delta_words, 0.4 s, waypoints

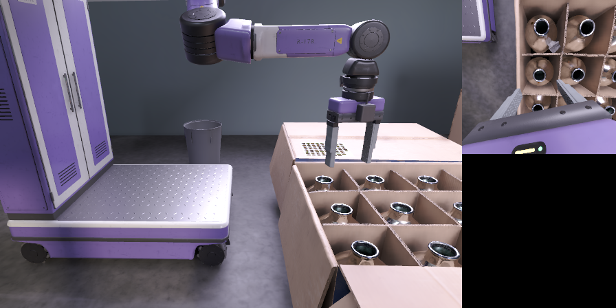R 274 258 635, 0 100 0, 97 0 23, 86. Camera 739, 0 36 93, 100 1 0

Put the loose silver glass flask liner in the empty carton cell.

done
